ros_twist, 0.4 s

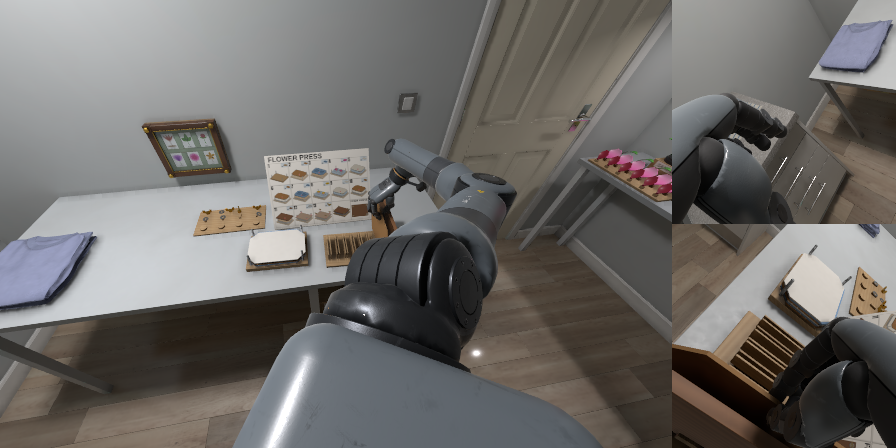R 156 -745 174, -12 -6 -99, 88 45 -14, 0, tips 17 40 123, 24 55 125, 6 55 124, -14 43 56. L 497 161 578, 0 0 -100, -100 0 0, 96, tips 17 13 122, 29 -106 123, 6 -107 125, -18 -107 121. Base. Head -70 45. Camera 78 -77 772, 25 -67 -70, -94 -35 0

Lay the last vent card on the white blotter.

right_twist: {linear: {x: 0.001, y: 0.000, z: 0.137}, angular: {x: 0.12, y: -0.24, z: 0.00}}
right_gripper: {position: 0.000}
right_thumb: {thumb_x: 0.000, thumb_y: 0.000, thumb_z: 0.000}
right_index: {index_x: 0.000, index_y: -0.003, index_z: -0.003}
right_middle: {middle_x: 0.000, middle_y: 0.000, middle_z: 0.000}
right_ring: {ring_x: 0.000, ring_y: 0.000, ring_z: 0.000}
left_twist: {linear: {x: 0.000, y: 0.000, z: 0.000}, angular: {x: 0.00, y: 0.00, z: 0.00}}
left_gripper: {position: 0.096}
left_thumb: {thumb_x: 0.000, thumb_y: 0.000, thumb_z: 0.000}
left_index: {index_x: 0.000, index_y: 0.000, index_z: 0.000}
left_middle: {middle_x: 0.000, middle_y: 0.000, middle_z: 0.000}
left_ring: {ring_x: 0.000, ring_y: 0.000, ring_z: 0.000}
cmd_vel: {linear: {x: 0.000, y: 0.000}, angular: {z: 0.000}}
head: {pan: 0.00, tilt: 0.00}
